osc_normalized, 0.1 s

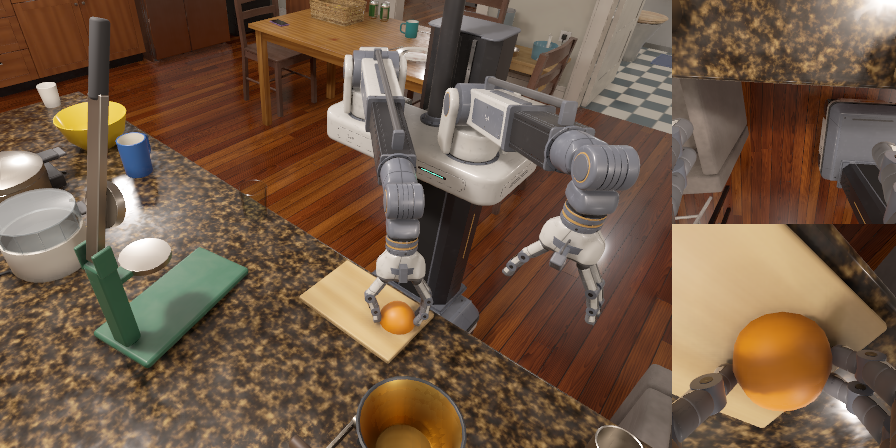R 561 320 31, 17 20 -97, -67 74 4, 63, tips 0 -42 145, 12 40 146, -12 36 147. L 445 539 174, 0 0 -100, 0 -100 0, 126, tips 0 75 145, 12 -74 147, -12 -74 147. Camera 1118 632 750, -59 -52 -62, -67 74 2

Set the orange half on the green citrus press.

[0.001, 0.000, 0.028, 0.000, 0.000, 0.000, 0.25, 0.000, 0.000, 0.000, 0.000, 0.000, 0.000, 0.000, 0.000, 0.000, 0.003, 0.002, -0.002, 0.000, 0.000, 0.000, -1.00, 0.000, 0.000, 0.000, 0.000, 0.000, 0.000, 0.000, 0.000, 0.000]
